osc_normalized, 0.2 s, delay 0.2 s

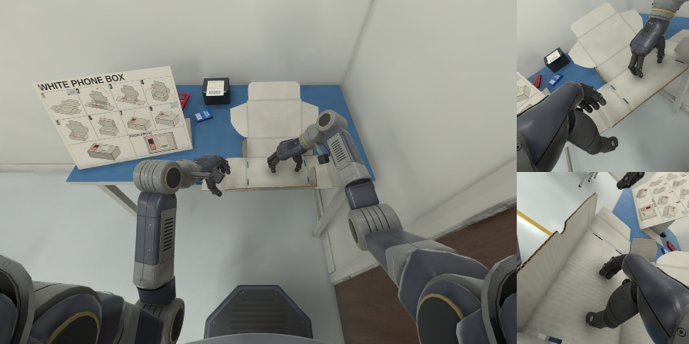R 558 -98 817, 1 1 -100, 3 100 1, 70, tips 16 3 124, 24 87 125, 7 89 125, -10 40 63, -22 40 57. L 441 108 913, 1 -24 -97, -98 18 -5, 60, tips 15 -9 125, 21 -84 126, 4 -84 125, -12 -85 121, -28 -87 109. Base. Head 0 55. Camera 103 0 1445, 57 0 -82, 0 -100 0

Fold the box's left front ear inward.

[0.000, 0.000, 0.000, 0.000, 0.000, 0.000, -0.40, 0.000, 0.000, 0.000, 0.003, 0.006, -0.001, 0.000, 0.000, 0.000, 0.001, -0.001, 0.006, -0.004, 0.002, 0.006, -0.084, -0.027, -0.181, -0.006, -0.039, 0.002, -0.25, 0.000, 0.000, 0.000, 0.000, 0.000, 0.000, 0.000, 0.000, 0.000, 0.000, 0.000, 0.000, 0.000, 0.000, 0.000, 0.000, 0.000, 0.000, 0.000, 0.000]
